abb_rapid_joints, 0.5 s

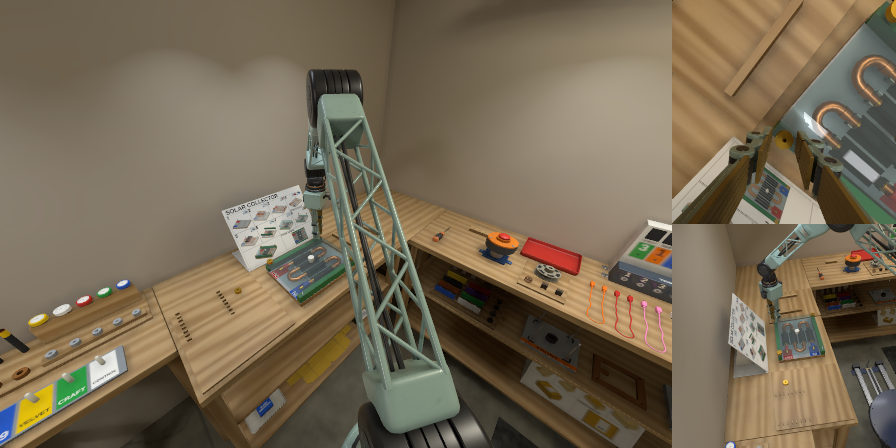R joints 32 50 82 0 48 116, 799 -479 93, 0 0 -100, -53 85 0, 36. Torso joints 158. Base. Camera 43 147 759, 60 -60 -53, -71 -71 0
MoveAbsJ [32.1,50.4,82.1,0.4,47.5,115.9], vmax, fine, tool0;
g_MoveTo 36.2;
Set_torso [158.1];
Set_base [0.0,0.0,0.0];

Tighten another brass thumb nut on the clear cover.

MoveAbsJ [32.0,50.5,81.9,0.2,47.7,69.1], vmax, fine, tool0;
